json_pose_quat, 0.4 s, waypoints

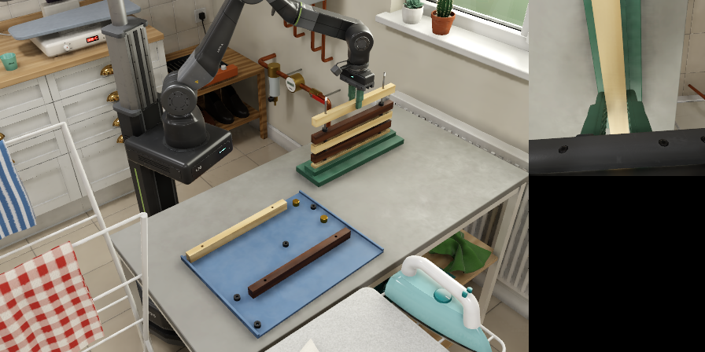R 552 315 221, 0 0 -100, -95 32 0, 21. Base. Camera 1261 -1156 1146, -48 64 -60, 82 57 -4
{"arm": {"position": [0.552, 0.315, 0.221], "rotation": [0.000, -0.584, 0.812, -0.001], "gripper": 0.021}, "base": [0.000, 0.000, 0.000]}

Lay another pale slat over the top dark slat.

{"arm": {"position": [0.551, 0.314, 0.195], "rotation": [-0.001, -0.584, 0.812, 0.000], "gripper": 0.031}}
